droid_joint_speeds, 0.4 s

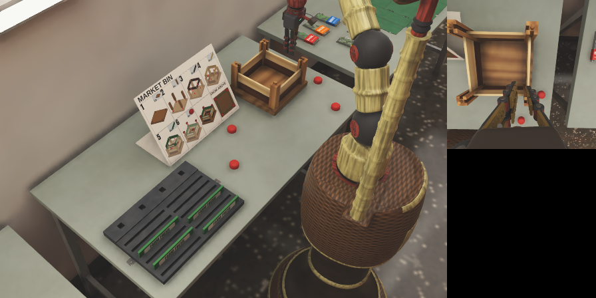R joints 45 28 26 73 0 52 -39, 507 -478 1018, 0 -1 -100, -9 -100 1, 20. Torso joints 290. Base. Camera -118 1140 2306, 34 -57 -75, -86 -50 0

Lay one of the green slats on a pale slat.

[-0.23, -0.45, 0.19, 0.51, 0.01, -0.24, -0.25, 0.82, 0.000, 0.000, 0.000, 0.000]
